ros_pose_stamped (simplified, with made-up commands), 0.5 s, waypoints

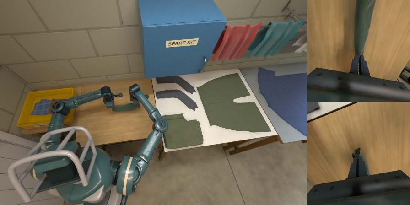R 556 -136 99, 0 1 -100, -98 -22 -1, 3. L 502 46 99, 0 1 -100, -97 -22 0, 4. Base. Camera 42 -324 1080, 49 5 -87, 14 -99 2
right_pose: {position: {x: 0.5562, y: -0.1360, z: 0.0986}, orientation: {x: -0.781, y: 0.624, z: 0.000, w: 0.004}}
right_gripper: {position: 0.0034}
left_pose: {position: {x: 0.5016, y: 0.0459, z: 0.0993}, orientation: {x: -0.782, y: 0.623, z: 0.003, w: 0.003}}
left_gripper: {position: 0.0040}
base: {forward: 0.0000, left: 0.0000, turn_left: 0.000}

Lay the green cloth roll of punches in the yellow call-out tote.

right_pose: {position: {x: 0.5563, y: -0.1371, z: 0.1066}, orientation: {x: -0.781, y: 0.624, z: 0.000, w: 0.004}}
right_gripper: {position: 0.0001}
left_pose: {position: {x: 0.5010, y: 0.0468, z: 0.1070}, orientation: {x: -0.782, y: 0.623, z: 0.003, w: 0.003}}
left_gripper: {position: 0.0000}
